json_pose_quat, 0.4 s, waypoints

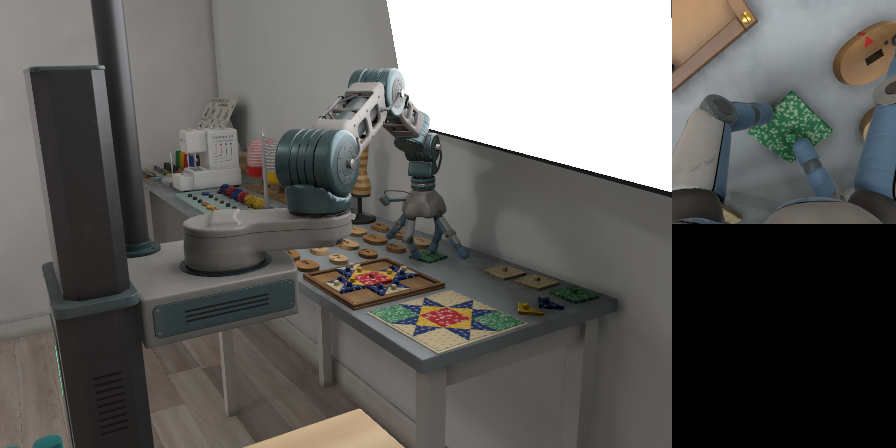R 646 210 25, 4 1 -100, 98 19 4, 37, tips 0 -28 158, 124 0 138, 0 28 158, -124 0 138. Base. Camera -245 -963 465, 46 85 -24, 87 -48 -3
{"arm": {"position": [0.646, 0.210, 0.025], "rotation": [0.014, 0.635, 0.772, 0.018], "gripper": 0.037, "thumb": [0.000, -0.028, 0.158], "index": [0.124, 0.000, 0.138], "middle": [0.000, 0.028, 0.158], "ring": [-0.124, 0.000, 0.138]}, "base": [0.000, 0.000, 0.000]}

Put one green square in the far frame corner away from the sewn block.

{"arm": {"position": [0.646, 0.210, 0.024], "rotation": [0.014, 0.636, 0.772, 0.018], "gripper": 0.027, "thumb": [0.000, -0.023, 0.157], "middle": [0.000, 0.022, 0.157], "ring": [-0.123, 0.000, 0.139]}}
